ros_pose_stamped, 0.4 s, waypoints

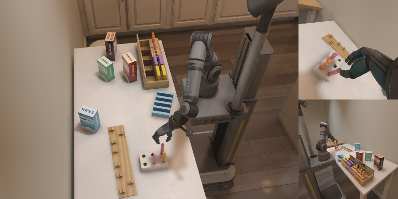R 357 344 160, 1 0 -100, 100 3 1, 28, tips 12 19 105, 18 60 105, 4 59 106. Base. Camera 534 1112 1373, -9 -64 -76, -99 14 1
pose: {position: {x: 0.3567, y: 0.3436, z: 0.1601}, orientation: {x: 0.697, y: 0.717, z: 0.004, w: 0.001}}
gripper: {position: 0.0276}
thumb: {thumb_x: 0.0123, thumb_y: 0.0193, thumb_z: 0.1048}
index: {index_x: 0.0178, index_y: 0.0596, index_z: 0.1054}
middle: {middle_x: 0.0038, middle_y: 0.0594, middle_z: 0.1058}
base: {forward: 0.0000, left: 0.0000, turn_left: 0.000}

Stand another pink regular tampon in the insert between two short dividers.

pose: {position: {x: 0.3559, y: 0.3413, z: 0.1141}, orientation: {x: 0.697, y: 0.717, z: 0.004, w: 0.001}}
gripper: {position: 0.0273}
thumb: {thumb_x: 0.0124, thumb_y: 0.0190, thumb_z: 0.1048}
index: {index_x: 0.0177, index_y: 0.0597, index_z: 0.1054}
middle: {middle_x: 0.0038, middle_y: 0.0595, middle_z: 0.1057}
base: {forward: 0.0001, left: -0.0001, turn_left: 0.000}
